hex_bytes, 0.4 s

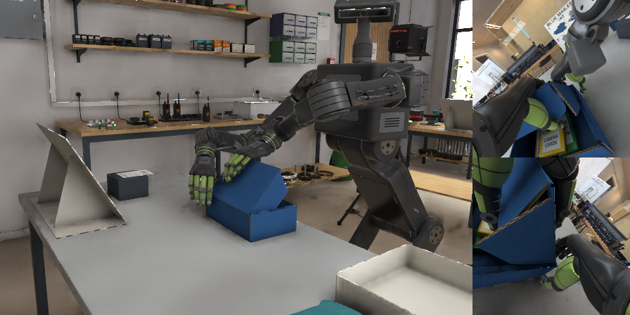R -83 368 1166, -1 98 -21, -1 -21 -98, 51, tips 15 13 124, 21 78 125, 4 81 125, -12 82 121, -27 83 109. L 9 307 1173, -28 94 -18, 78 33 53, 67, tips 15 -9 127, 21 -91 126, 4 -91 125, -13 -96 122, -28 -101 104. Base. Camera 1202, 0 20 98, 100 -1 0

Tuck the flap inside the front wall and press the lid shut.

8008008008008008007488008008007FA8108018008008008008008008008008007FA85F7699678B99CA9D080676D7D97FE8667F97FF834800801823800800800800800800800
